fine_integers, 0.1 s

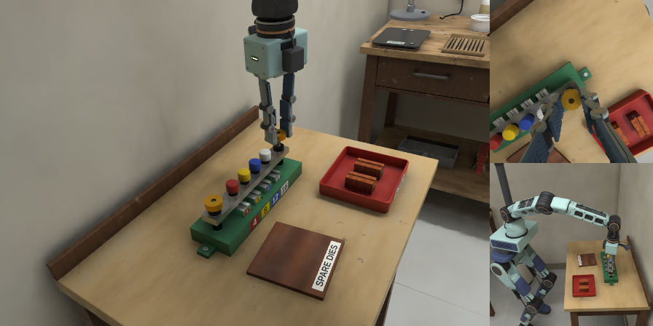R 679 -78 106, 0 -1 -100, 2 -100 1, 27. Base. Camera 200 350 465, 67 -48 -56, -62 -78 -7
67896,-7840,10630,31357,273,-67,2666,0,0,0

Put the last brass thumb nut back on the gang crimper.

67896,-7840,10030,31352,265,-37,0,-23,2,0
